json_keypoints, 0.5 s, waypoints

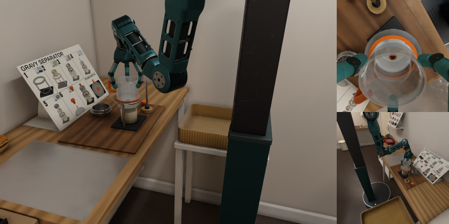R 369 -216 194, 1 0 -100, -38 93 0, 85, tips 0 -51 152, 43 25 153, -44 26 153. Base. Camera -90 771 589, 25 -86 -44, -96 -28 1
{"arm": {"points": [368.5, -216.4, 313.8, 389.0, -264.8, 193.9, 349.7, -167.9, 193.7], "thumb": [0.0, -51.0, 152.5], "index": [43.0, 24.9, 152.7], "middle": [-44.3, 25.6, 152.6]}, "base": [0.0, 0.0, 0.000]}

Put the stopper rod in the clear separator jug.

{"arm": {"points": [368.3, -216.5, 313.7, 392.2, -273.0, 193.8, 346.2, -159.7, 193.6], "thumb": [0.0, -58.4, 152.4], "index": [51.7, 29.8, 152.6], "middle": [-51.4, 29.5, 152.5]}, "base": [0.0, 0.0, 0.001]}
